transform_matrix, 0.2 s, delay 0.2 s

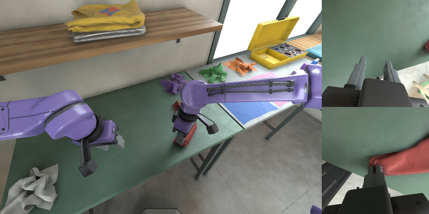R 395 -75 39, -16 10 -98, 82 -53 -19, 4. L 337 149 112, 20 -14 -97, 4 -99 15, 41. Base. Head 0 48. Camera 129 0 519, 67 0 -74, 0 -100 0
right matrix: 0.544 0.825 -0.157 0.395 0.839 -0.534 0.103 -0.075 0.001 -0.188 -0.982 0.039; gripper: 0.004
left matrix: 0.979 0.036 0.199 0.337 0.065 -0.988 -0.141 0.149 0.192 0.151 -0.970 0.112; gripper: 0.041
base: 0.000 0.000 0.000
head: 0.000 0.837

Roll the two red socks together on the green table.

right matrix: 0.544 0.757 -0.363 0.412 0.839 -0.490 0.236 -0.087 0.001 -0.433 -0.901 0.045; gripper: 0.002
left matrix: 0.979 0.036 0.199 0.337 0.065 -0.988 -0.141 0.149 0.191 0.151 -0.970 0.112
